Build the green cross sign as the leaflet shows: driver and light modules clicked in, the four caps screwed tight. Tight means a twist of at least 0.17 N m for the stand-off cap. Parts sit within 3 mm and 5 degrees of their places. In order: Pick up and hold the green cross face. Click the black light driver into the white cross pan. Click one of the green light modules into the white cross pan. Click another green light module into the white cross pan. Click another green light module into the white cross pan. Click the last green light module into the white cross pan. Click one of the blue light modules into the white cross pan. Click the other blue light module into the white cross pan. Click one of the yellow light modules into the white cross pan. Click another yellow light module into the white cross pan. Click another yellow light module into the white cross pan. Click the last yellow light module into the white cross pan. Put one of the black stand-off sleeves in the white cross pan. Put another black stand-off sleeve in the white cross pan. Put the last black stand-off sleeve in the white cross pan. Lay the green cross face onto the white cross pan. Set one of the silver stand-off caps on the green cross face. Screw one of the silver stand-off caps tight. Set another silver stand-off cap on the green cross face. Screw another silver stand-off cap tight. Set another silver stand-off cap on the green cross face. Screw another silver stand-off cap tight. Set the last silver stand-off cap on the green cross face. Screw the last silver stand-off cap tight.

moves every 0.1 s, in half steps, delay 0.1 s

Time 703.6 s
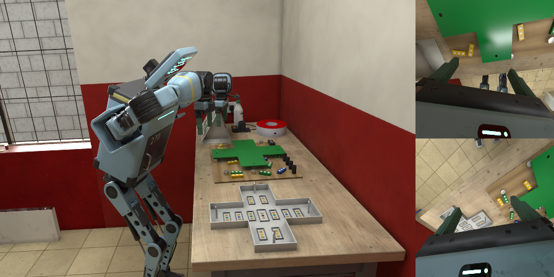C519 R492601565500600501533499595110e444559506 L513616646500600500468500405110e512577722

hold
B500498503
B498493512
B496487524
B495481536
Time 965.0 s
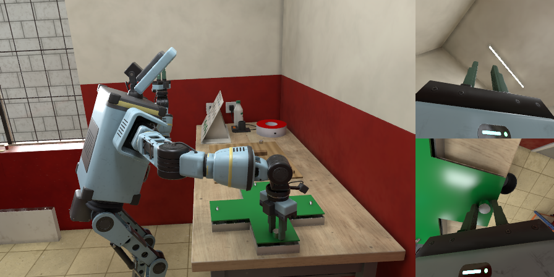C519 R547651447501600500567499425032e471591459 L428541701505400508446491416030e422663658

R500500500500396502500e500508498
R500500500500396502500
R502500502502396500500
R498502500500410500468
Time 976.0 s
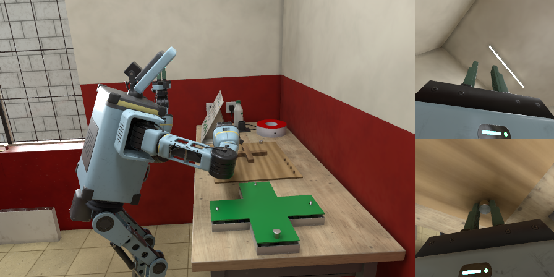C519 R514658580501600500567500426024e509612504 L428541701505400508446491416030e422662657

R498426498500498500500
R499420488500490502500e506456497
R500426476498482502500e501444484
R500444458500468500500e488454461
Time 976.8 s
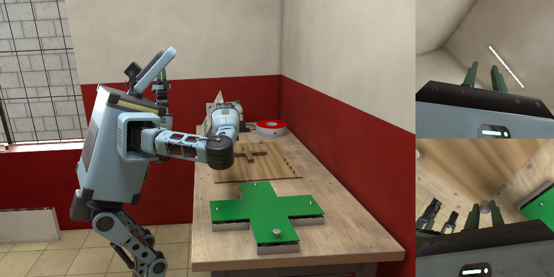C519 R514636565500600500592500460024e503599488 L428541701505400508446491416030e422662657

R508500412500428500500
R510500411500428500500
R512500411498428500500
R508500412498428502500
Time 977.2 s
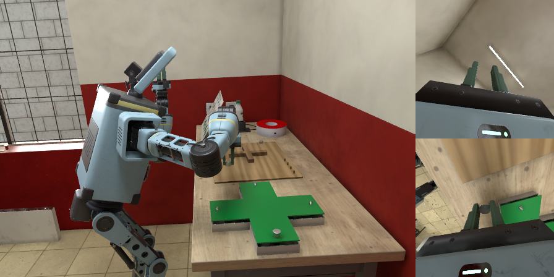C519 R516635545500600501599499512024e489597472 L428541701505400508446491416030e422662657

R504500412498428502500
R498500411500430500500
R492500411500430500500
R486500412498428500500
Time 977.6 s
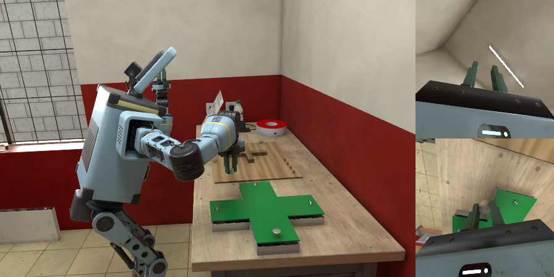C519 R517636526500600501580499560024e473592460 L428541701505400508446491416030e422662657

R482500412498428502500
R478500414500428502500e417484468
R474500415500428502500
R467500419500430500500
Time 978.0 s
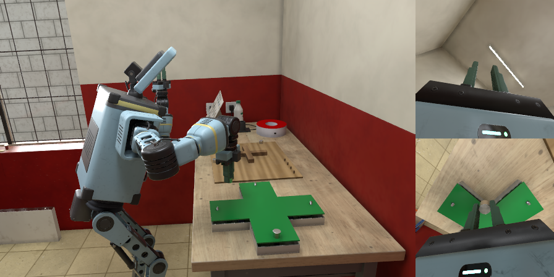C519 R513636507500600501538499593024e455588453 L428541701505400508446491416030e422662657

R465502422498432500500
R466506435498438500500
R469510449500450502500e442498495
R479512466500466502500e460504496
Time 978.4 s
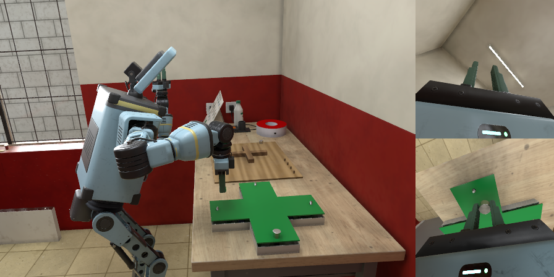C519 R506637491500600500491500600024e439585451 L428541701505400508446491416030e422662657

R488510479500480500500
R493506489498490500500
R498502498
hold
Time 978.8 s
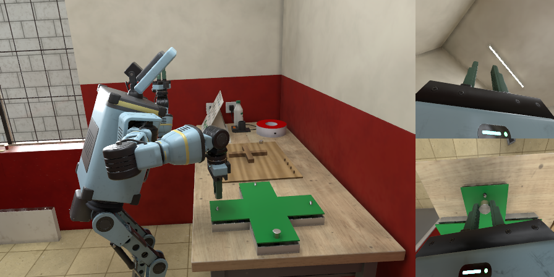C519 R503638487500600500478500598024e435585450 L428541701505400508446491416030e422663658

hold
hold
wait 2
R492518499
R486536499
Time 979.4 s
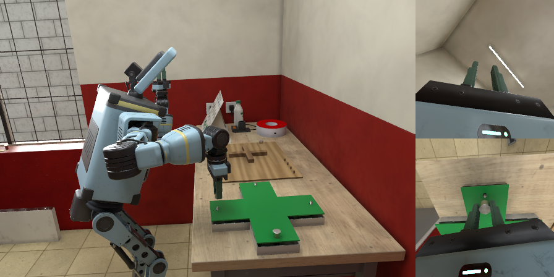C519 R503639488500600500478500598024e435585450 L428541701505400508446491416030e422663658

R488538499502500500500
R496530500
R502522500
R504516500
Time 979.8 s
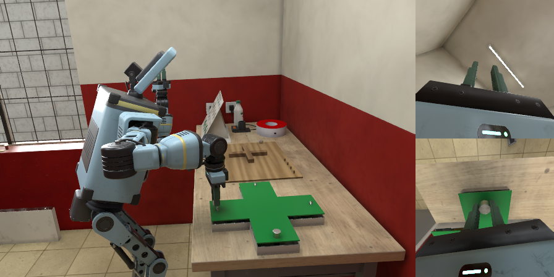C519 R501646487500600500478500598024e434585450 L428541701505400508446491416030e422663658

R504512500
R502508500
R504506502
R506508503
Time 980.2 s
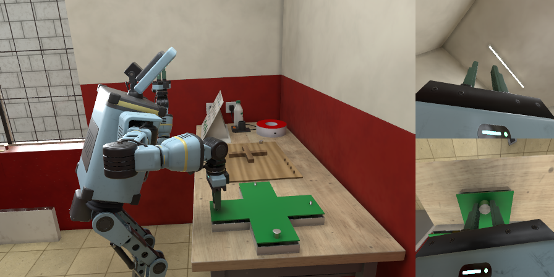C519 R502648487500600500478500598024e435585450 L428541701505400508446491416030e422663658

R502512500
R498510500
R498508500
hold
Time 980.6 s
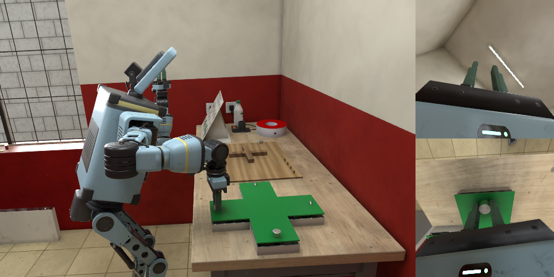C519 R502650487500600500478500598024e435585450 L428541701505400508446491416030e422663658

hold
R500504500500544500500e502504500
R500504500500588500500
R500504500500606500500e500502500
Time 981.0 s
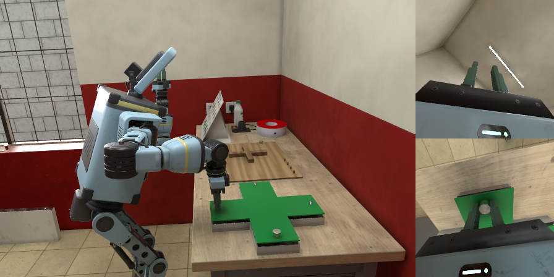C519 R502650488500600501509499600024e435585450 L428541701505400508446491416030e422662658

R500504500500608500500
R500504500500608500500e500500500
R500504500498608498500
R502504500498608498500e502498500
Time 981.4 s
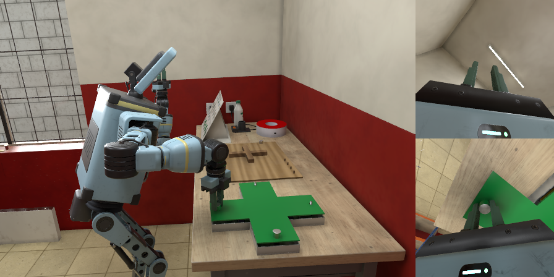C519 R502650488500600500578500563024e435585451 L428541701505400508446491416030e422663658

R502504500500608500500
R502504500502608500500e502500500
R502504500500608498500
R502504500500608498500e500500500
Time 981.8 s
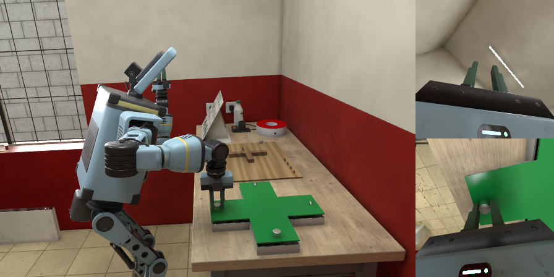C519 R502650488500600500599500489024e436584451 L428541701505400508446491416030e422663658

R502504500500608498500
R502504500500608498500e500500500
R502504498500608498500
R502504498500608498500e500498500
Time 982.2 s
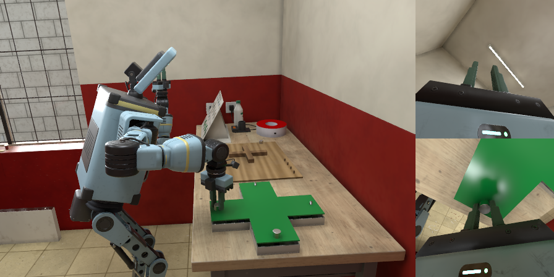C519 R503650488500600500561500421024e436584451 L428541701505400508446491416030e422663658

R502504498500608498500
R502504498498608498500e500498500
R502504498498608498500
R502504498498608498500e500500500
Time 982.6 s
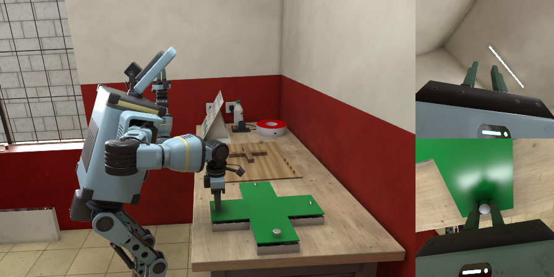C519 R503650487500600500487500401024e436583451 L428541701505400508446491416030e422663658

R500504498498608498500
R500504498500608500500
R500504498500608500500e502498500
R500504498500608500500
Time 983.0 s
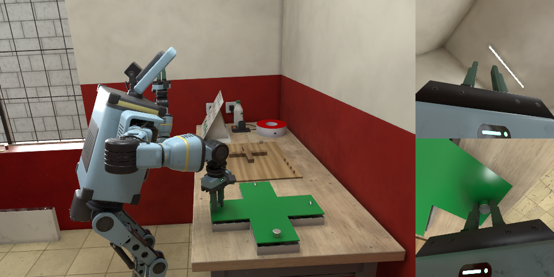C519 R503650487500600500420500440024e436582451 L428541701505400508446491416030e422662658

R500504498500608498500e498502500
R500504498498610498500
R500504498500608500500
R500504500500608500500e500496500
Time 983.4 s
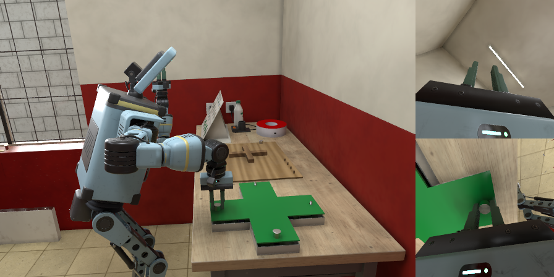C519 R502650487500600500401500516024e436581451 L428541701505400508446491416030e422662657

R500504500500602498500
R500504500500564500500
R500504498500524500500
hold
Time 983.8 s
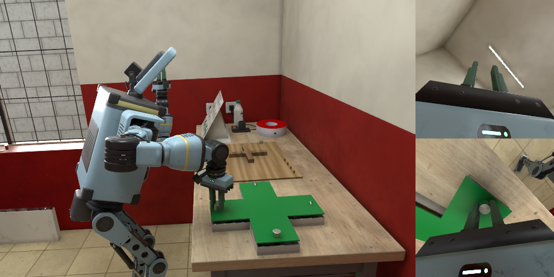C519 R502650487500600500420500560023e436580451 L428541701505400508446491416030e422662658

hold
R502502500500456500510e500508498
R502500500500412500509
R502500500500394500500e504506500
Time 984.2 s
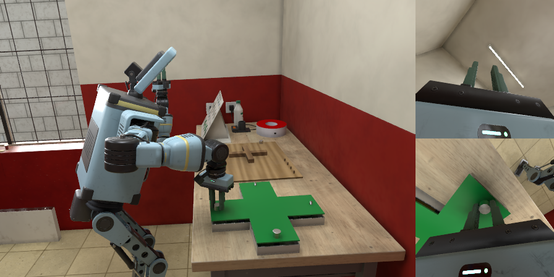C519 R503650487500600500405500532032e436581451 L428541701505400508446491416030e422662658

R500500500498392500500
R500500500500392500500e500506500
R500498500500394502500
R500500500500394502500e498506498
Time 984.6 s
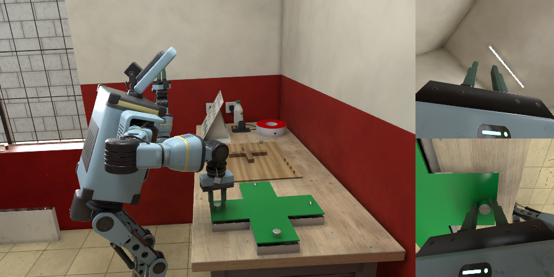C519 R503650487500600500411500455032e436582451 L428541701505400508446491416030e422663658

R500500500500394500500
R500500500500394500500
R498500500500392500500e498504500
R500500502500392502500
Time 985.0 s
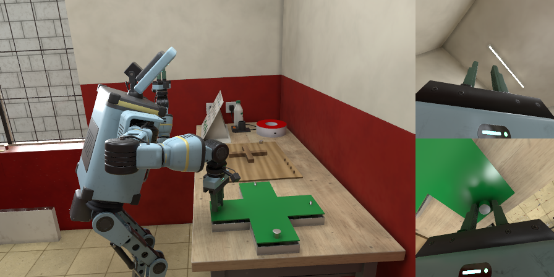C519 R502650487500600500470500404032e435583451 L428541701505400508446491416030e422662658

R500500500500394502500e498506498
R500500500500394500500
R500500500500394500500e498504500
R500500500500394500500
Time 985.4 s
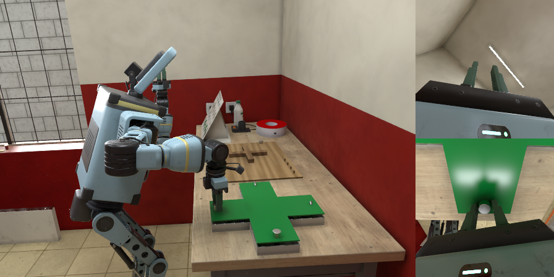C519 R502650487500600500548500412032e435583451 L428541701505400508446491416030e422662658

R500500500500394502500e498506498
R500500500500392502500
R502500500500392500500
R500500500500394500500e498504500
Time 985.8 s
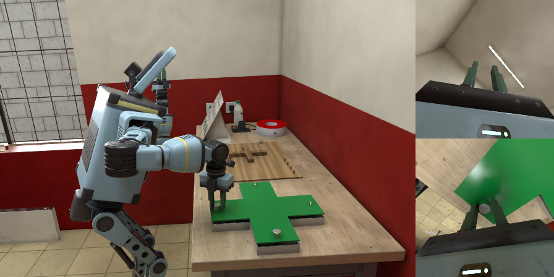C519 R503650487500600500596500473032e435584451 L428541701505400508446491416030e422662657

R500500500500394502500
R500500500500394502500e498506498
R500500500500394500500
R500500500500394500500e498504500
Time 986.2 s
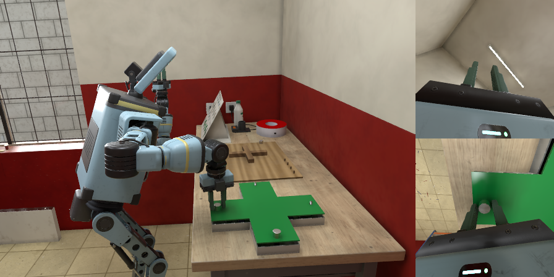C519 R503650488500600500587499550032e435585450 L428541701505400508446491416030e422662657

R500500500500392502500
R500500500500392502500e504504500
R500500500500394502500
R500500500500394500500e500506500
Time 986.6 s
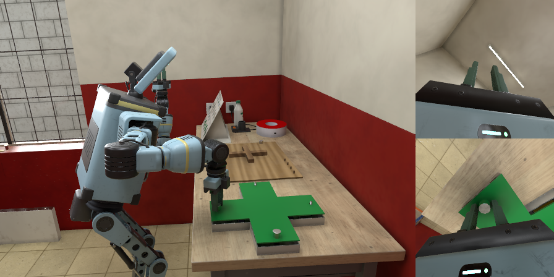C519 R503650488500600500525500597032e435585450 L428541701505400508446491416030e422662658

R500500500500408500468
R500500500500482500500
R500500500500562500500e500500500
R500502500500600500500
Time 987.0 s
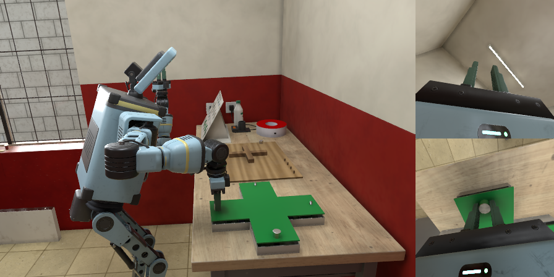C519 R503650488500600500509500600023e435585450 L428541701505400508446491416030e422663658

R500502500500606500500e502500500
R500502500500606498500
R500502500500606498500e498498500
R500502500500606500500
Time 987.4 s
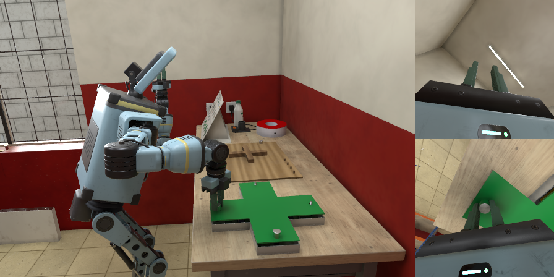C519 R503650487500600500578500563023e435585450 L428541701505400508446491416030e422662657

R500502500500608498500e498502500
R500502500500608498500
R500502500500606498500
R502502500500606498500e500498500
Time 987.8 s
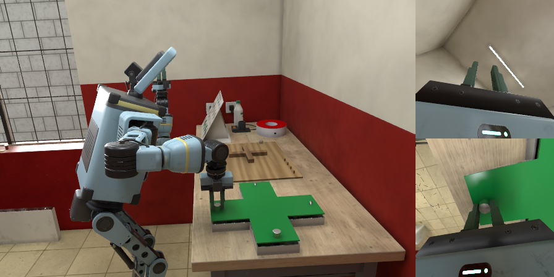C519 R502650487500600500599500489023e435584451 L428541701505400508446491416030e422662657

R502502500500608498500
R502502500500608498500
R502502500500606498500e498498500
R502502500498606498500
